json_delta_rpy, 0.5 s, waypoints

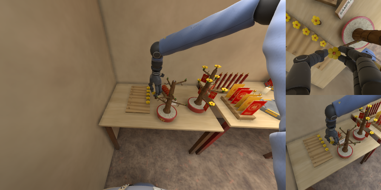R 769 -61 198, 1 0 -100, -83 -55 -1, 27, tips 0 -25 176, 15 24 178, -15 24 178. Base. Head 3 41. Camera 140 1 719, 75 4 -66, 5 -100 0

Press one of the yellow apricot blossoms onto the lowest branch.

{"arm": {"position": {"x": -0.5, "y": -0.6, "z": 7.0}, "rotation": {"roll": 0.1, "pitch": 0.1, "yaw": 0.0}, "grip": 0.08, "thumb": {"thumb_x": 0.0, "thumb_y": 10.8, "thumb_z": -3.1}, "index": {"index_x": 0.0, "index_y": -7.5, "index_z": -1.6}, "middle": {"middle_x": 0.0, "middle_y": -8.4, "middle_z": -2.1}}, "base": {"forward": 0.1, "left": 0.0, "turn_left": 0.0}}
